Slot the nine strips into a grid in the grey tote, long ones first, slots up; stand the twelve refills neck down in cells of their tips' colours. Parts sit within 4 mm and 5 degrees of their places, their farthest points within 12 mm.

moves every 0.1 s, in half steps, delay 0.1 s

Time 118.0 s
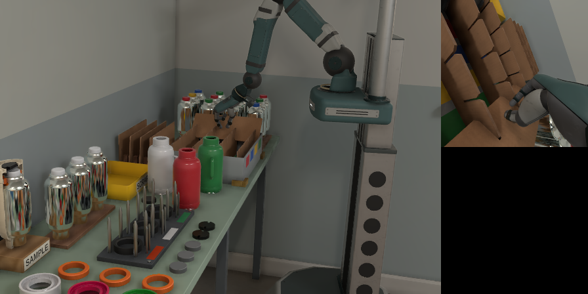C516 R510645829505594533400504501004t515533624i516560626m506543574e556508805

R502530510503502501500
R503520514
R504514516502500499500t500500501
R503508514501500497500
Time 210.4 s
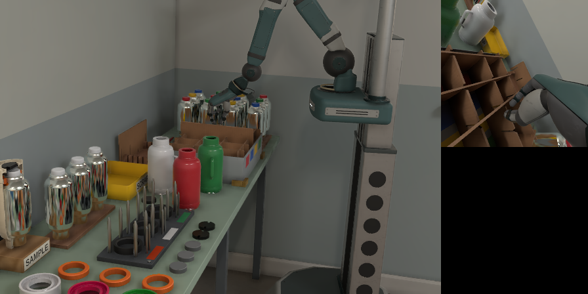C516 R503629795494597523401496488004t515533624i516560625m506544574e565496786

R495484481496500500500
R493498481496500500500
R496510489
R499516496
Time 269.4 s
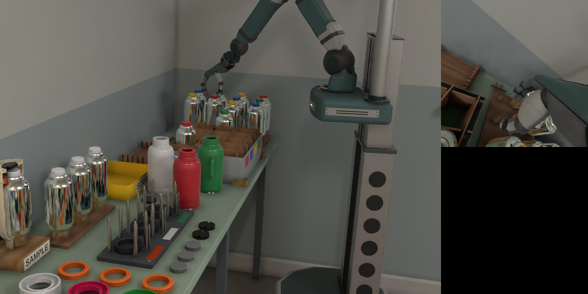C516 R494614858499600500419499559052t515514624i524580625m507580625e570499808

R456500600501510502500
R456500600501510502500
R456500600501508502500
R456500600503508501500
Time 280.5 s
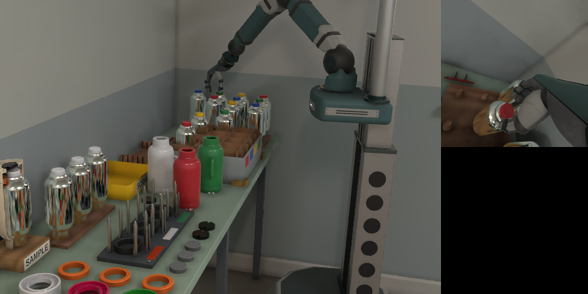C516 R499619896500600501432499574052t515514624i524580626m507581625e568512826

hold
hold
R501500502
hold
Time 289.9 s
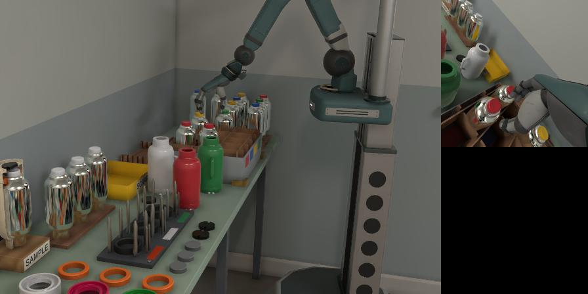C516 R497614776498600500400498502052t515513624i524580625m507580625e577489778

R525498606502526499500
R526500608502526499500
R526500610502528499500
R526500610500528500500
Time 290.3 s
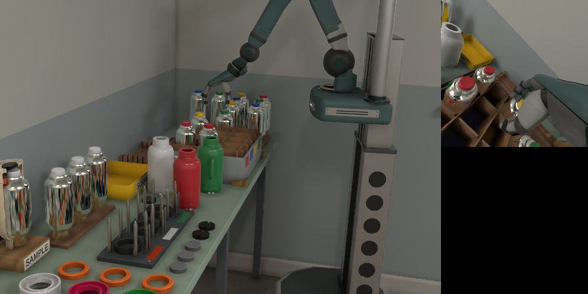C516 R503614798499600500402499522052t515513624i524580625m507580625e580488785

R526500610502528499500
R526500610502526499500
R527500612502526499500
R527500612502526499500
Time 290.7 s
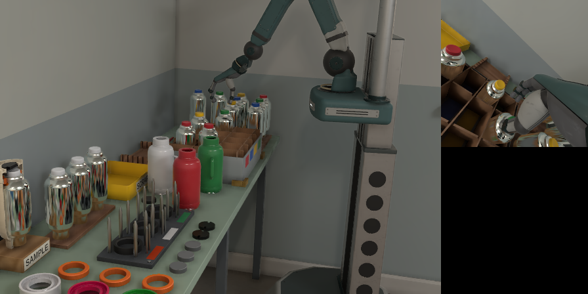C516 R508614820499600500409499541052t515513624i524580625m507580625e582488792

R529500611502526499500
R529500611503526501500
R528500609503526501500
R528498609502524499500
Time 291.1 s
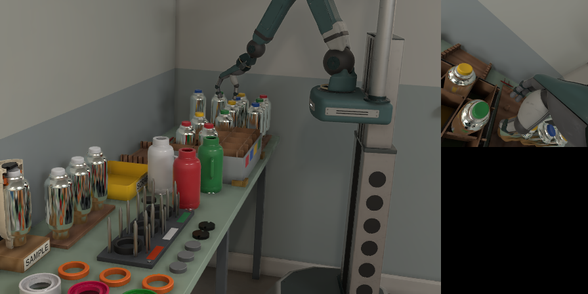C516 R513613843498600501419498558052t515513624i524580625m507580625e582490799

R529500611502522499500
R528500609502522499500
R528500609500522500500
R529500606500520500500
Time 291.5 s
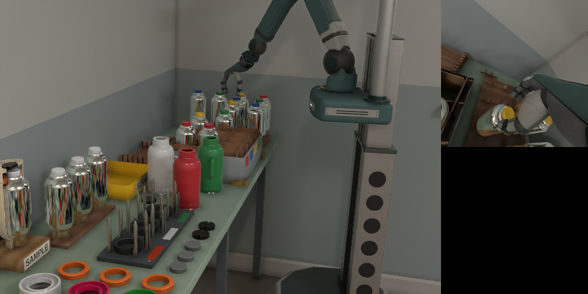C516 R519613866499600501430499571052t515513624i524580625m507580625e582493808

R529504605502518499500
R526512591502516499500
R522522575502512499500
R516524554502508499500
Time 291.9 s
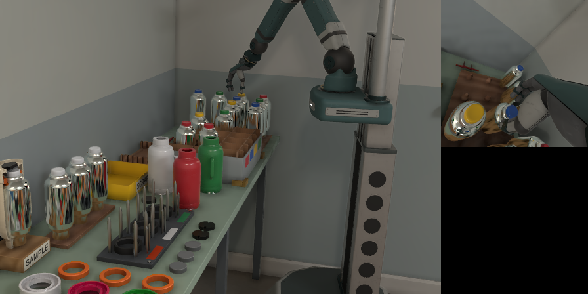C516 R524616885500600501438499579052t515513624i524580625m507580625e581498818

R510520533503506501500
R506510515
hold
R503500501500500500500
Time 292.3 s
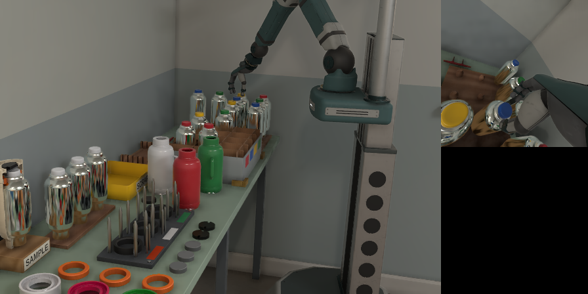C516 R525618890499600502440498580052t515513624i524580625m507580625e580500821

hold
hold
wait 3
R498510501t500505500i500495500m500495500
R496522501
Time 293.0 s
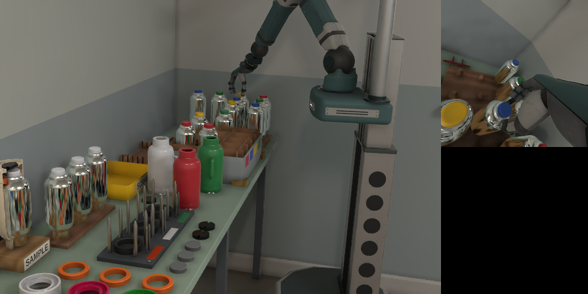C516 R525619890499600502440498580050t515514624i524579625m507579625e580501821

R494526502t500505500i500495500
R494524502t500504500i500495500m500496500
R498514501t500503500i500495500m500496500
Rt500503500i500495500m500496500
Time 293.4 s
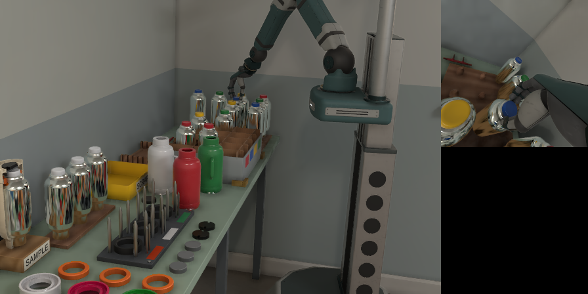C516 R524624890499600501440498580038t515520624i524572625m506573625e578504824

R501500502t500503500i500495500m500496500
Rt500504500i500495500m500496500
R500500500i500495500m500496500
Rt500499500i500499500m500496500
Rt500501500i500499500m500501500
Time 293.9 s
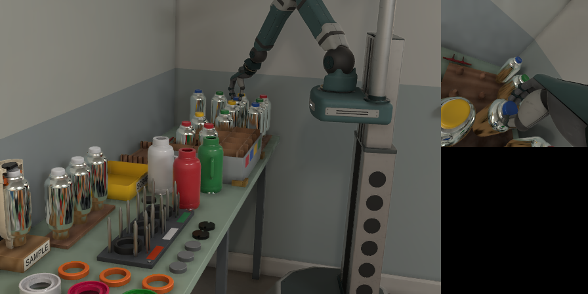C516 R524624890499600501440498580031t515522624i524567626m506568625e578504824

Rt500508499i499496499m500498499
Rt501515497i499493498m500496498
Rt501516497i499492498m500493498
Rt501516497i499491498m499492498
Rt501516496i498490497
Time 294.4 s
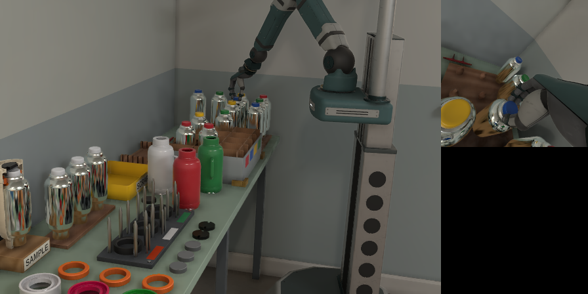C516 R524624890499600501440498580027t515525624i524566625m506568625e578504824

R500498500m500491497
R500486500t502517495
R500470500
R500452500t502518495
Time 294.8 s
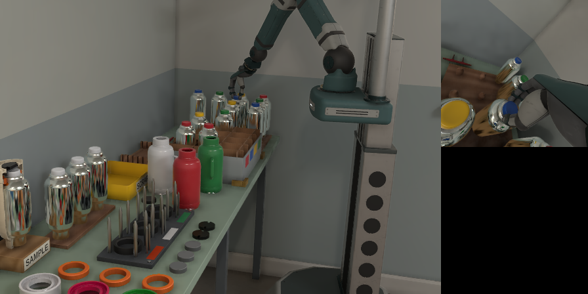C516 R524621890499600502440498580027t515524624i524565625m507567625e579502823

R500436500
R500416500
R499400498
R499394498
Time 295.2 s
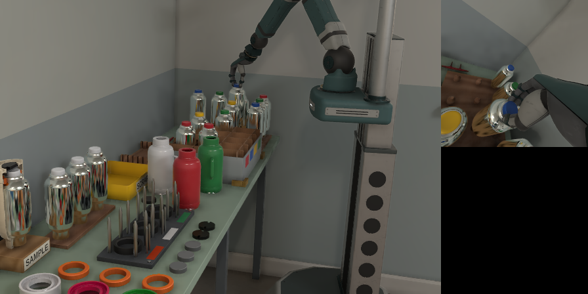C516 R524603890499600502440498580027t515524624i524565625m507567625e585494814

R498392494
R494396483499496498500
R489400466499494498500
R486416441500490500500
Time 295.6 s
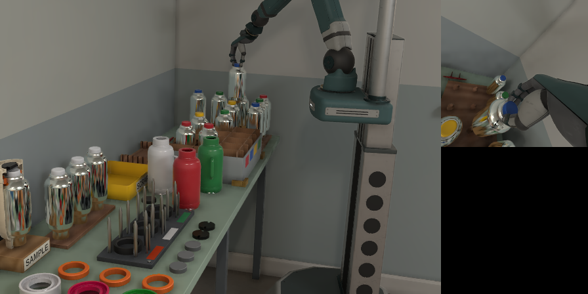C516 R523581886499600501438498579027t515524624i524565625m507567625e592488803

R481436422500488500500
R477460406497484499500
R474480397497482499500
R471492394500480500500
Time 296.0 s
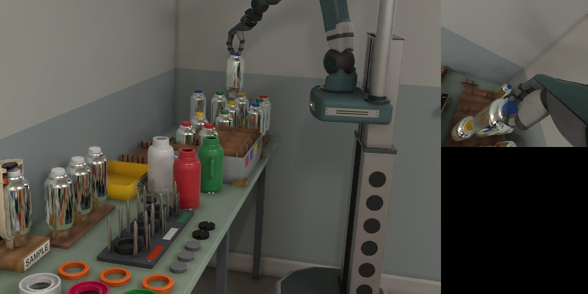C516 R519571867499600501430499571027t515524624i524565625m507567625e599483791

R470498392500478500500
R472502391498478501500
R472502391497476499500
R471502389497474499500
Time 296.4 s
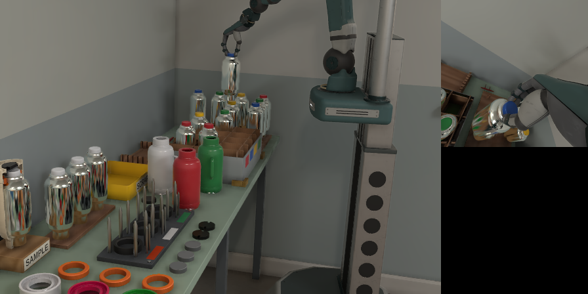C516 R514570844499600501419499558027t515524624i524565625m507567625e605482783

R469502388498474501500
R469502388498474501500
R470502387498474501500
R471504389498474501500
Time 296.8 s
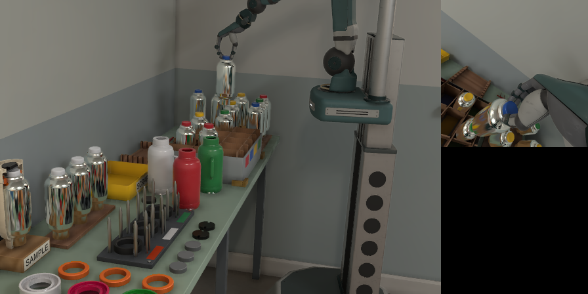C516 R508571821499600501409499541027t515524624i524565625m507567625e609481779

R471508389498472501500
R472518391500472500500
R474530397498474501500
R477544404498478501500
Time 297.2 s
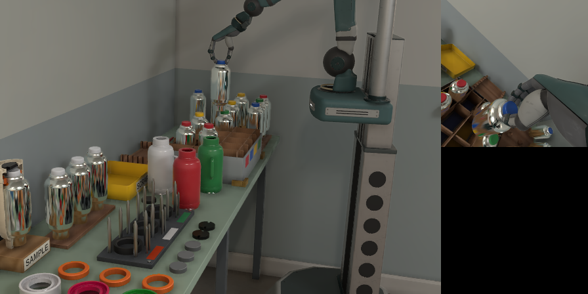C516 R503574799499600501402499522027t515524624i524565625m507567625e609481779

R479558416498480501500
R484568435498484501500
R490572457498490501500
R495560476
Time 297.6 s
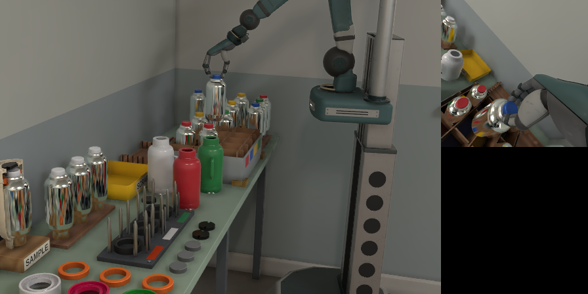C516 R500588786499600500401499510027t515524624i524565625m507567625e599482779

R498540490500498500500
R500520496
hold
hold
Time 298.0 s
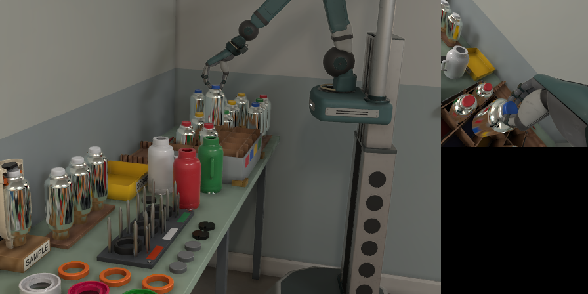C516 R500593785499600500400499509027t515524624i524565625m507567625e595483780

hold
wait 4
R500510500
R500524500
R497538499
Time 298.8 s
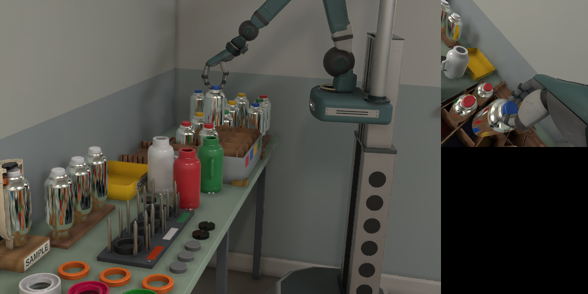C516 R500595785499600500400499509027t515524624i524565625m507567625e593484780

R497546499
R500548500
R502546499
R502542499
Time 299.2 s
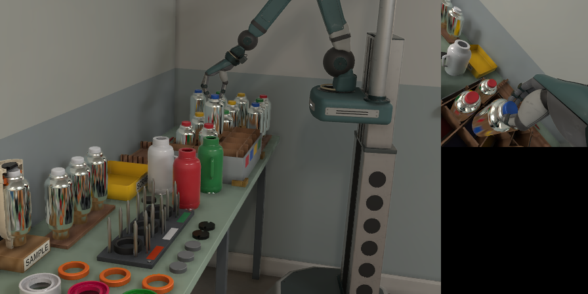C516 R499605785499600500400499509027t515524624i524565625m507567625e585486780

R500542500
R501552502
R501560502
R501556502
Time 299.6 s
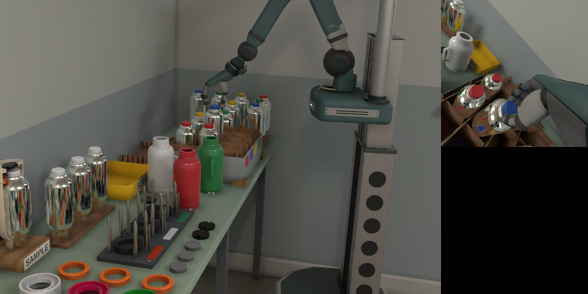C516 R500616785499600500400499509027t515524624i524565625m507567625e575490781

R500546500
R500534500
R500524500
hold
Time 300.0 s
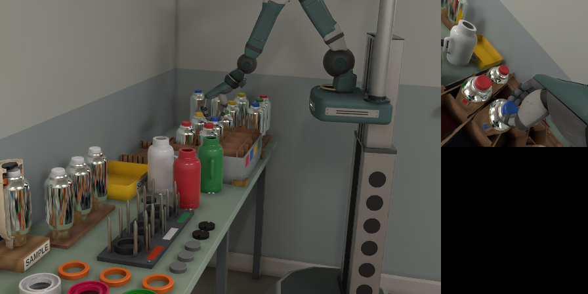C516 R499625785499600500400499509027t515524624i524565625m507567625e567494782

hold
R503502501
hold
R500502500t502514497i499494499m499493498
